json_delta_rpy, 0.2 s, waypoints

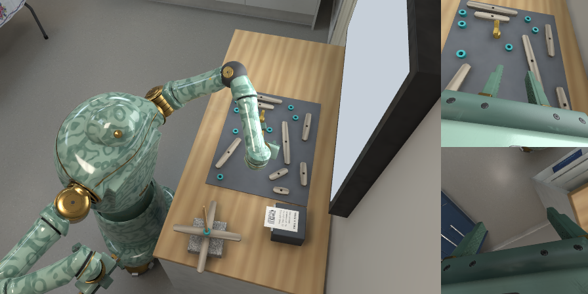R 338 -366 121, 0 0 -100, 9 100 0, 110. L 547 336 127, -11 76 -64, 99 13 -2, 40. Base. Camera 770 -401 1239, -28 47 -84, 87 49 -1

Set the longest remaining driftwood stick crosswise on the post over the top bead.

{"right": {"position": {"x": 0.1, "y": -0.3, "z": -0.3}, "rotation": {"roll": 0.0, "pitch": 0.1, "yaw": 0.0}}, "left": {"position": {"x": 20.8, "y": 46.3, "z": -9.6}, "rotation": {"roll": 0.2, "pitch": -0.4, "yaw": 9.5}}}
